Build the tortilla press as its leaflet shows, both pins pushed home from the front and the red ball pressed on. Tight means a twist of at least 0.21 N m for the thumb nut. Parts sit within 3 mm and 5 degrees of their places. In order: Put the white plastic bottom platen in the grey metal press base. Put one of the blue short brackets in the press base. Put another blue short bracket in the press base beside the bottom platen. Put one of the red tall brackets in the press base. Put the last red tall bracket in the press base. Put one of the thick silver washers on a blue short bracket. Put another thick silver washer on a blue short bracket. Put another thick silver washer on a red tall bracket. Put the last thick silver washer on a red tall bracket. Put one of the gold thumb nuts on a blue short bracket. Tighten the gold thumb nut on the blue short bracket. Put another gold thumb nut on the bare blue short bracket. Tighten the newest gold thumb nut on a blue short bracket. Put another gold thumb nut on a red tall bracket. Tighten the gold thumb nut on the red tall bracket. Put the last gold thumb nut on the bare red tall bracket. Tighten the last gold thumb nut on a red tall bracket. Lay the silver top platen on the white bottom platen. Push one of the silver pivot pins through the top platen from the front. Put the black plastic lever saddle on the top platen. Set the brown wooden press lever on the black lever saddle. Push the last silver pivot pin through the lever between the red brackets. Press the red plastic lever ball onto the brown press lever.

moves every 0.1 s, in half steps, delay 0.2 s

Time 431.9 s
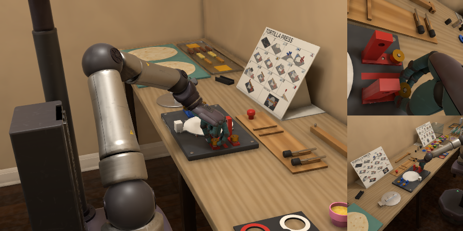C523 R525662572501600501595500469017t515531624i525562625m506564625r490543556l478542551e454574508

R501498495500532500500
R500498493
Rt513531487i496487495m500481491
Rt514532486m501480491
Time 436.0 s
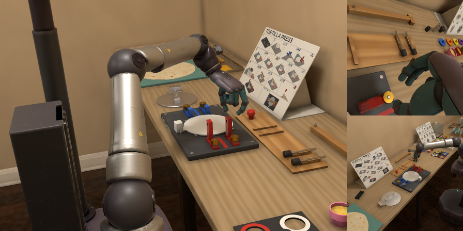C523 R541638580501600500586500449032t515523624i524571626m507571625r490540566l479539560e467580517

B494520500
B492528500
B490536500
B488543501
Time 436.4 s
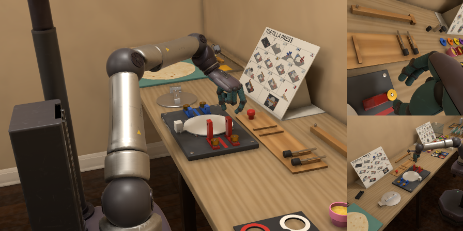C523 R539638584500600500586500449032t515523624i524571626m507571625r490540566l479539560e465580521

B486548501
B485553500
B484558500
B482563500
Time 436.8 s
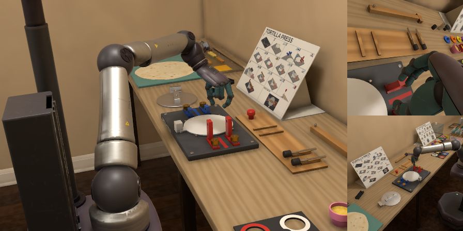C523 R529639599501600500586500450032t515523624i524571626m507571625r490540566l479539560e456580536

B481566501
B481568501
B481569501
B480569500
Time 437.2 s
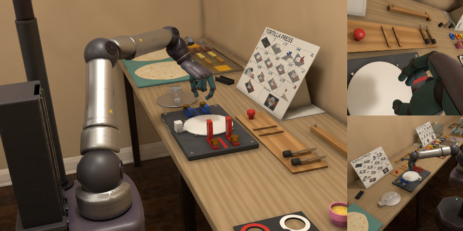C523 R516639622501600500586500450032t515523624i524571626m507571625r490540566l479539560e442580558

B480569500
B481568500
B482566501
B483562501
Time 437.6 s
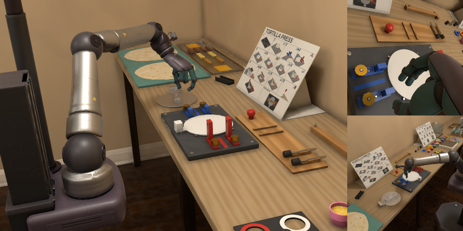C523 R500638647501600500586500450032t515523624i524571626m507571625r490540566l479539560e427580583

B484558500
B485554500
B486548500
B488542501
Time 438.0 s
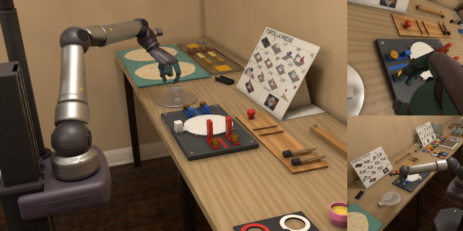C523 R486638670501600500587499450032t515523624i524571626m507571625r490540566l479539560e413580606

B490535500
B492528500
B494520500
B497512500
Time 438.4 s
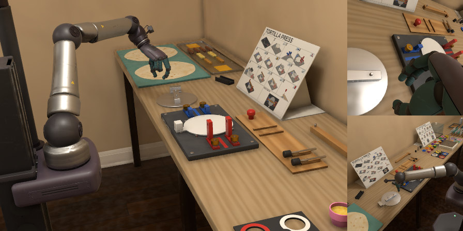C523 R476638687501600500587499450032t515523624i524571626m507571625r490540566l479539560e403580622

hold
hold
hold
hold
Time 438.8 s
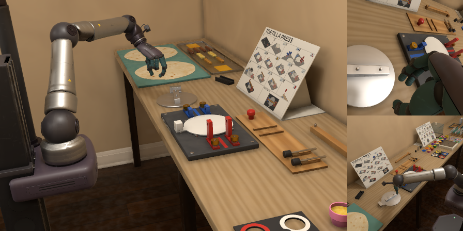C523 R472638692501600500587499450032t515523624i524571626m507571625r490540566l479539560e400580628

hold
hold
hold
R513504502500486500500
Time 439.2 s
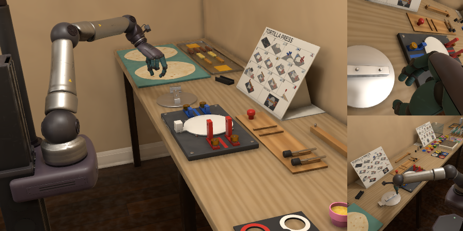C523 R473638691501600500587500450032t515523624i524571626m507571625r490540566l479539560e400580628

R530512508500472500500
R545518514500456500500
R553520516500446500500
R553520516500440500500
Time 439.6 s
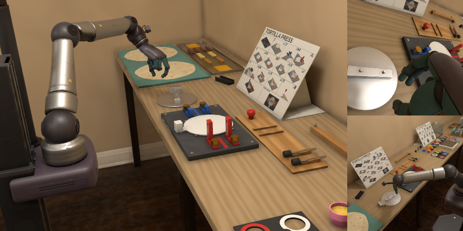C523 R476640693500600500591500458032t515523624i524571626m507571625r490540566l479539560e400580627

R553520516500440500500t500494501i500506500m500506500
R547518514502450499500t500493501i500507500m500507500
R539514512502460499500t500494500
R525510507502476499500
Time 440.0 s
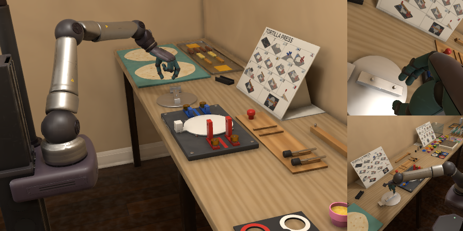C523 R485644696500600499600500492038t515520624i524574626m507574625r490540566l479539560e405577625

hold
hold
hold
R503516505
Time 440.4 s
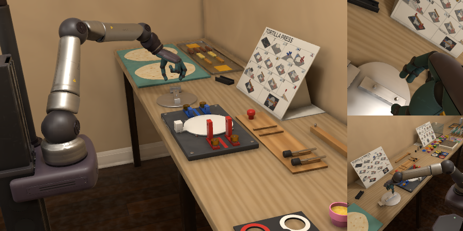C523 R489646697500600500600500506046t515516624i524578626m507577625r490540566l479539560e409576623

R505538513501500502500
R509560520
R509570520
R508574514500498500500
R504570507
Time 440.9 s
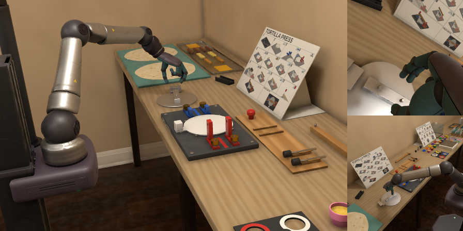C523 R490651700500600500600500506046t515516624i524578626m507577625r490540566l479539560e410579626

R500558500
R498542497
R499524498
hold
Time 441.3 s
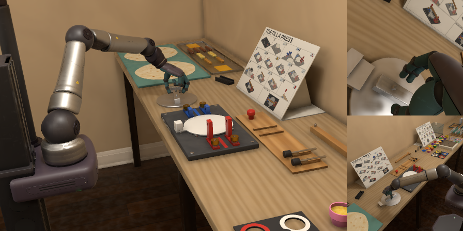C523 R491664702499600500600501506046t515516624i524578626m507577625r490540566l479539560e412584630

hold
Rt500505500i500494500m500495500
hold
Rt500505500i500494500m500495500
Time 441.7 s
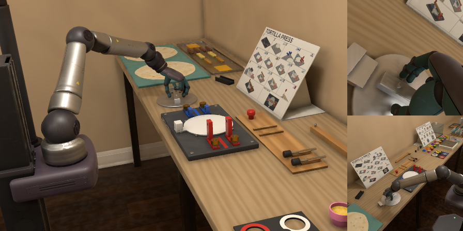C523 R491667702500600500600500507046t515516624i524578626m507577625r490540566l479539560e412585631

Rt500504500i500493500m500495500
Rt500504500i500493500m500495500
Ri500493500m500495500
Rt500504500i500493500m500495500
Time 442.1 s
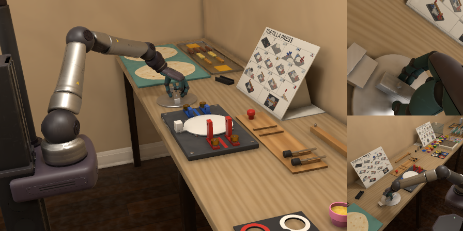C523 R491667702500600500600500507034t515522624i524570626m507571625r490540566l479539560e412585631

Rt500504500i499498499m500495500
Rt500504500i499499499m500495500
R496498498t499500500i499497499m500499500
Rt500509498i499491498m499496498r500500499l500500499
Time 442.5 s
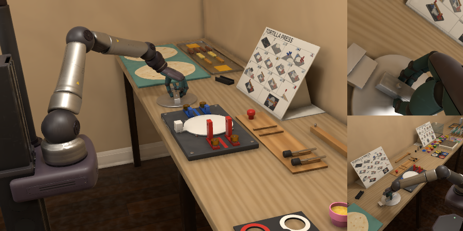C523 R492667702500600500600500506024t515526624i524564626m507565626r490540566l479539560e412585631

Rt501518495i499486497m499491496r500500497l500500497
Rt502525491i498484495m499487494
Rr500500497l501500497
Rt503525492i497484495r500500497l501501498
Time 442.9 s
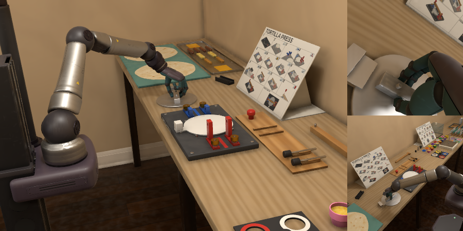C523 R492667702500600500600500506021t515527624i524563626m506563625r490540564l479539558e411585631

Rl501501498
Rr500500497l500500498
hold
R499494498t503526491r500501497l500500498
R499480498
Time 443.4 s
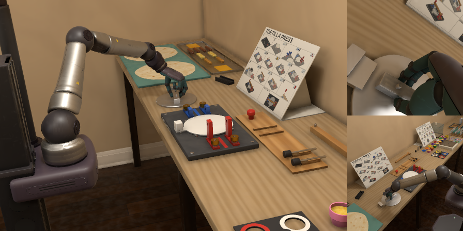C523 R491667702500600500600500507020t515527624i524562626m506563625r490540560l479540554e411585631

R500458496
R501428490r500501498l500501498
R506402478502498499500
R518398446502496499500
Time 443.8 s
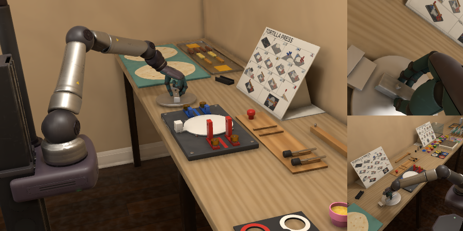C523 R491664702499600500600501507020t515527624i524562626m506563625r490541558l479540553e411585631

R531414413500494500500r499501499l500501499
R540444385500492500500
R544468371500492500500
R545484369500490500500
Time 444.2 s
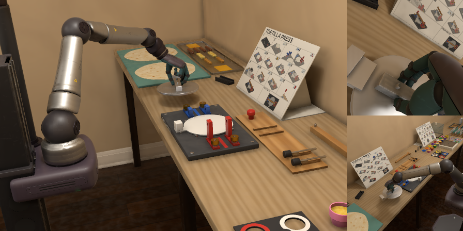C523 R495649692500600500600500509020t515527624i524562626m506563625r490542556l478542551e411576623

R545488366500490500500
R545488366500490500500
R545488366500492500500
R545488369500490500500
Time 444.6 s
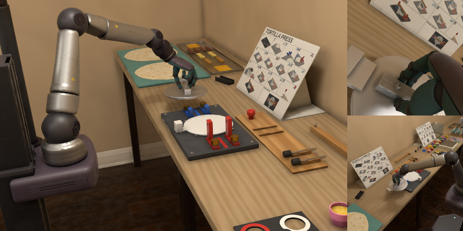C523 R504647667500600500599500515020t515527624i524562626m506563625r490542556l478542551e414564606

R545488369500490500500
R546488368500490500500
R545488369500492500500
R544488371500492500500
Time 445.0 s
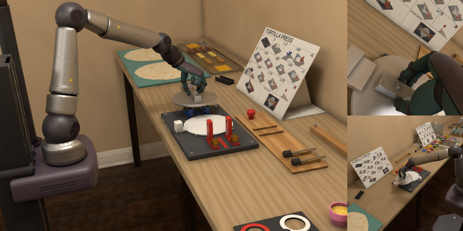C523 R511646647500600500598500520020t515527624i524562626m506563625r490542556l478542551e416559596

R540490380
R534496398499494498500
R526506421
R516518452
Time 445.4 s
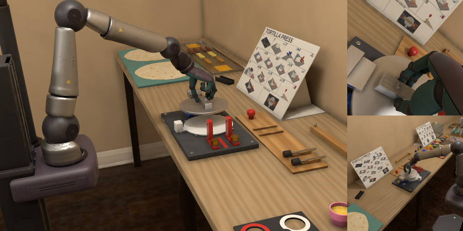C523 R519646626500600500597500525020t515527624i524562626m506563625r490542556l478542551e419556585

R507524475
R500520493
hold
hold
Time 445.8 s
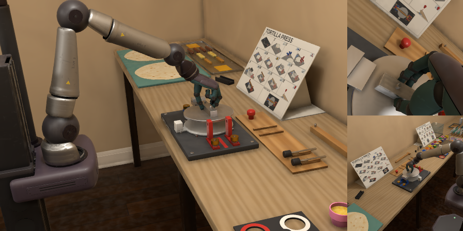C523 R522650617500600500597500526020t515527624i524562626m506563625r490542556l478542551e422556582

hold
Rm500489496r500501500
R498494497501500502500
R501496497500500507500
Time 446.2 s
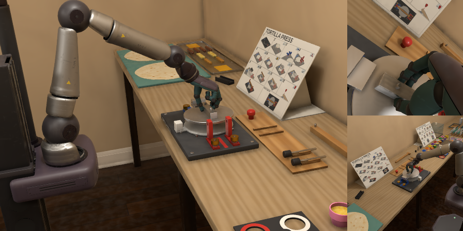C523 R522651618500600499597500526020t515527624i524562626m506563625r490542556l478542551e422556582

R501496497497500515500
R503498498496502521500
R503498498497502523500
R503498498497502523500
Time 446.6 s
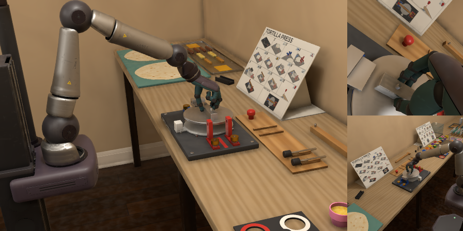C523 R522651618495600499596505526020t515527624i524562626m507563625r490543556l478542551e424557582

R502498496496500521500
R501502497497500515500
R499504498
R497504499
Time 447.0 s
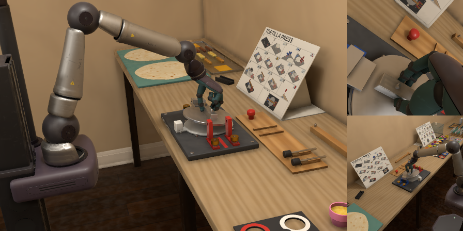C523 R522652618482598496595518525020t515527624i524562626m507563626r490543556l478542551e428558584

R499500498
R503498498500502500500
R506496499500504500500
R506494499500508500500
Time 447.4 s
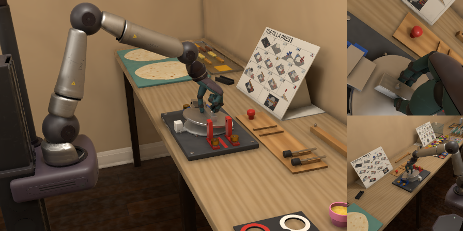C523 R522653618480598496595521525020t515527624i524562626m507563626r490543556l478542550e430559585

R502494499501510497500
R498496497502508492500
R493498495504504486500t505526491
R493498495505500481500
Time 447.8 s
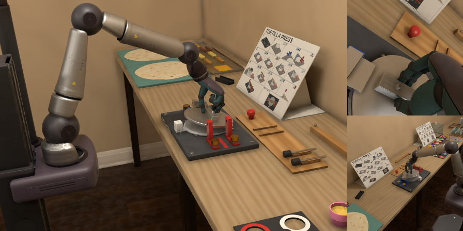C523 R523654618480598497596520521020t514527624i524562626m507563626r490543556l478542551e431560586

R491498496506498478500
R491500496506496478500
R491504496505496481500
R494504497503496485500
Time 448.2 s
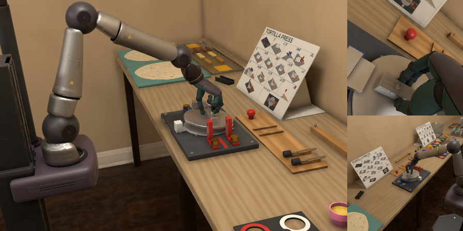C523 R522655618493600500597507521020t514527624i524562626m507563626r490543556l478542551e426558584

R495506496501498490500
R498506497
R498506497
R499506498
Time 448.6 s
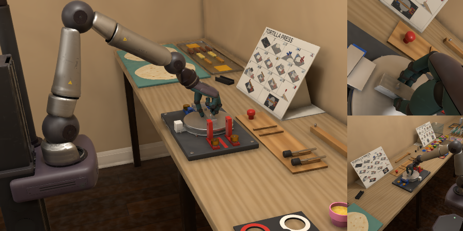C523 R522657617500600501597500523020t515527624i524562626m507563626r490543556l478542551e424557584

R496506498
R498504497
R498504497
R499502498
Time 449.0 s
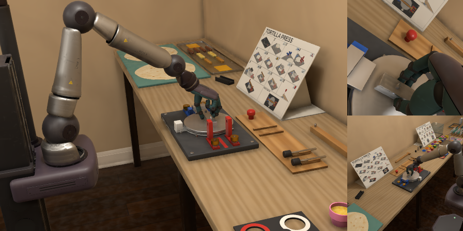C523 R521659617500600501597500523020t515527624i524562626m507563626r490543556l478542551e425557585

R499504498
hold
hold
R499494498
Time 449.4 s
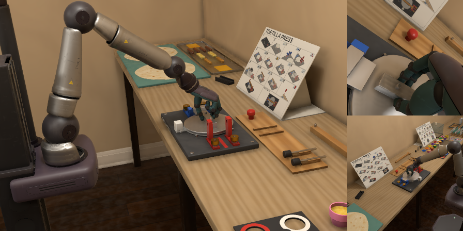C523 R521660617500600501597499523020t515527624i524562626m507563625r490543556l478542551e426558585

hold
Rt505527491
hold
hold
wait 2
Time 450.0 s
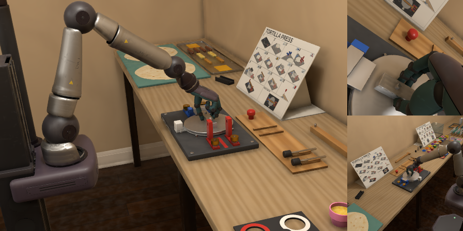C523 R521660618500600501597500523020t515527624i524562626m507563625r490543556l478542551e426558585

R498500497t503514497i499492498m499494498
Rt499500500i500499500m500499500
Rt500498500i500502500m500502500
Rt500496500i499504500m500504500
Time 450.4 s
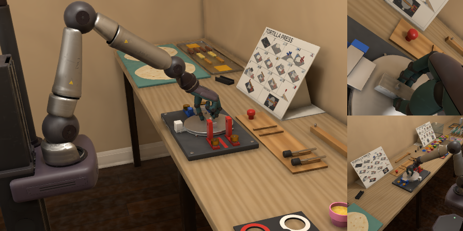C523 R522660618500600501597499523021t515526625i524562626m507563625r490543556l478542551e426558585

Rt500491500i500513499m500511500r500499502l500499501
Rt500488500i499516499m500514500r500497503l501498505
R499498498t500494500i500511499m500510500r500499505l500499504
Rr500499503l501498504
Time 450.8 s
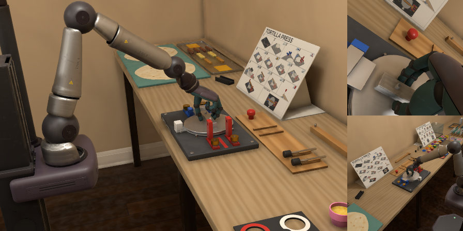C523 R521660617500600501597500523036t515519625i524571626m507571626r490542557l478541551e426558585

Rt500502500i500499500r500501505l501499504
Ri500499500r500499505l501499504
Rr500499505
Rr500500502l500500502
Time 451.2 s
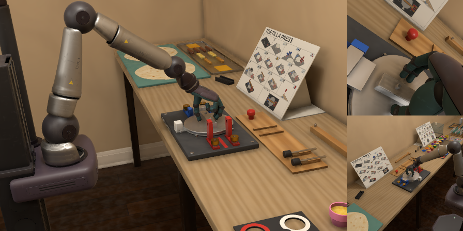C523 R521660617500600501597500523047t515516625i524578626m507578626r490541562l479539557e426558585

Rr500500501
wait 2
R498474497
R500448496502502499500
R506416487502510499500
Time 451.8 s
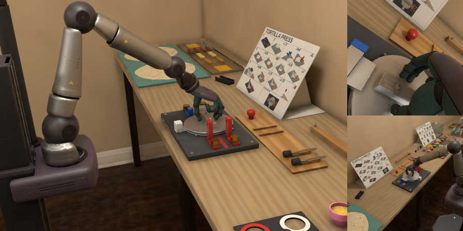C523 R521660617500600501597500523046t515516625i524577625m507578626r490540566l478539560e426558585

R516404472503522501500t500504500i500496500m499496500
R540410440505536501500t500507499m499496499l500500499
R561428410507548500500t500503500m500496500l501500500
R578456386507558500500t500509498i500496499m500495498r500500499l501500499
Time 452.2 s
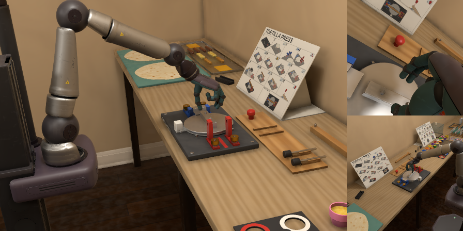C523 R523646615500600502599499515042t515518625i524575625m506576626r490540566l478539560e421556582

R586478377507562500500t500499500i500499500m500499500r500500501l500500501
R589492373508566498500m500501500r500500501
R588498372508568498500
R588498372509570495500i500501500
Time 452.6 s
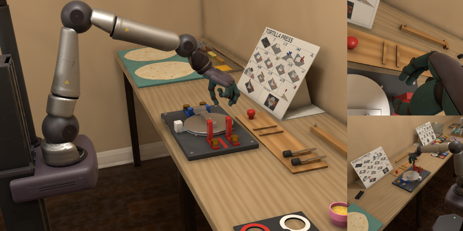C523 R537639597501600507598500482033t515523624i524572625m506572625r490540566l479539559e424557584

R586498373507570496500r500500499
R586500373506570494500
R586500373506570494500
R587500374505568493500
